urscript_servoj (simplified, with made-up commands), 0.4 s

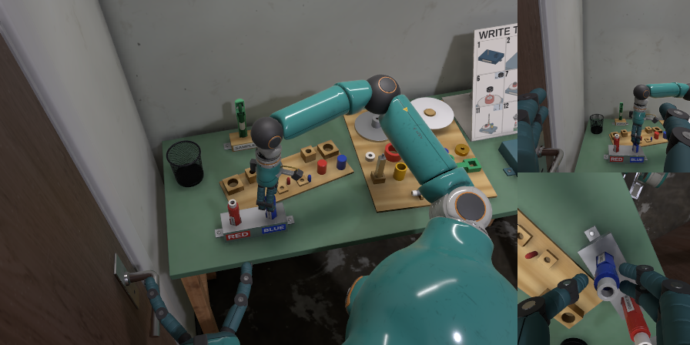R joints 131 54 -83 96 113 -90 -43, 484 -65 122, -1 1 -100, -41 91 1, 35, tips 0 -27 145, 12 26 147, -12 26 147. L joints -15 75 99 134 -55 41 -86, 317 295 428, 77 -63 11, -63 -78 -3, 126, tips 0 75 145, 12 -74 147, -12 -74 147. Torso joints 402. Base. Camera 11 456 1068, 45 -46 -77, -76 -65 -6
right: servoj([2.2889, 0.9351, -1.4549, 1.6798, 1.9646, -1.5713, -0.7565])
right: rq_move(184)
right: set_thumb([0.000, -0.027, 0.145])
right: set_index([0.012, 0.026, 0.147])
right: set_middle([-0.012, 0.026, 0.147])
left: servoj([-0.2655, 1.3012, 1.7306, 2.3405, -0.9555, 0.7133, -1.4991])
left: rq_move(0)
left: set_thumb([0.000, 0.075, 0.145])
left: set_index([0.012, -0.074, 0.147])
left: set_middle([-0.012, -0.074, 0.147])
set_torso([0.402])
set_base([0.000, 0.000, 0.0000])

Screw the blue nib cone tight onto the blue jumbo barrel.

right: servoj([2.2357, 0.9180, -1.3708, 1.6672, 1.9243, -1.6307, -1.6393])
right: rq_move(183)
left: servoj([-0.2650, 1.3026, 1.7350, 2.3386, -0.9546, 0.7151, -1.4973])
set_base([0.000, 0.000, -0.0001])
